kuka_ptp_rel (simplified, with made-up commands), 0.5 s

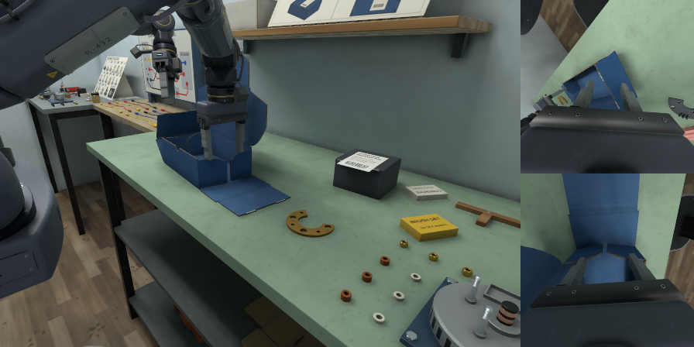R joints 13 53 40 85 -55 69 -41, 528 -116 87, 0 0 -100, -100 6 0, 79. L joints 25 51 50 66 -30 89 -21, 539 177 182, -21 -38 -90, 62 66 -43, 50. Torso joints 546. Base. Camera 120 -695 315, 62 68 -38, 74 -67 0

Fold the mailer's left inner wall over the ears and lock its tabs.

R: PTP_REL {A1 0.03, A2 0.04, A3 -0.03, A4 0.05, A5 -0.05, A6 -0.09, A7 0.02}
R: GRIP(79.3)
L: PTP_REL {A1 12.96, A2 7.90, A3 -1.91, A4 -0.01, A5 9.18, A6 -13.35, A7 12.04}
